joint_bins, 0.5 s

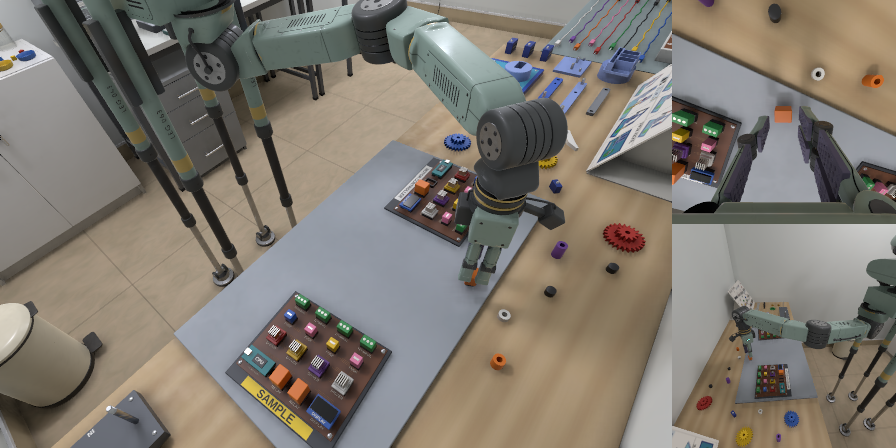R joints -27 101 96 65 77 89 -59, 862 -67 70, -1 0 -100, 36 -93 0, 37. Torso joints 614. Base. Camera 931 -441 570, -47 47 -75, 78 61 -10

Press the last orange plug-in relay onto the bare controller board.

126 122 132 131 132 121 127 79 128 128 128 128
